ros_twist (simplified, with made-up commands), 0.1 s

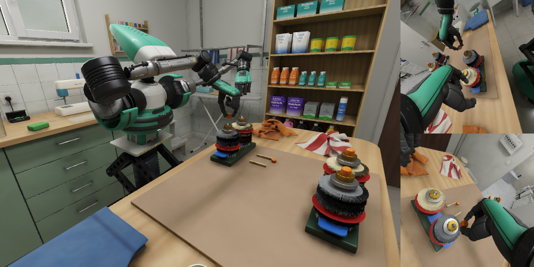R 474 -12 216, 1 0 -100, 94 34 1, 7, tips 16 31 124, 16 61 125, 7 45 63, -10 43 56, -22 41 51. L 432 220 228, 0 0 -100, -26 96 0, 28, tips 15 -17 124, 15 -76 125, 6 -44 74, -10 -41 66, -22 -39 60. Base. Camera 734 -709 413, -46 82 -35, 88 48 -3

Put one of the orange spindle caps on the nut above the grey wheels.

right_twist: {linear: {x: -0.024, y: 0.039, z: -0.024}, angular: {x: 0.00, y: 0.00, z: 0.00}}
right_gripper: {position: 0.000}
right_thumb: {thumb_x: 0.000, thumb_y: 0.000, thumb_z: 0.000}
right_index: {index_x: 0.000, index_y: 0.000, index_z: 0.000}
right_middle: {middle_x: 0.000, middle_y: 0.000, middle_z: 0.000}
right_ring: {ring_x: 0.000, ring_y: 0.000, ring_z: 0.000}
right_little: {little_x: 0.000, little_y: 0.000, little_z: 0.000}
left_twist: {linear: {x: 0.000, y: 0.000, z: 0.000}, angular: {x: 0.00, y: 0.00, z: 0.00}}
left_gripper: {position: 0.028}
left_thumb: {thumb_x: 0.000, thumb_y: 0.000, thumb_z: 0.000}
left_index: {index_x: 0.000, index_y: 0.000, index_z: 0.000}
left_middle: {middle_x: 0.000, middle_y: 0.000, middle_z: 0.000}
left_ring: {ring_x: 0.000, ring_y: 0.000, ring_z: 0.000}
left_little: {little_x: 0.000, little_y: 0.000, little_z: 0.000}
cmd_vel: {linear: {x: 0.000, y: 0.000}, angular: {z: 0.00}}
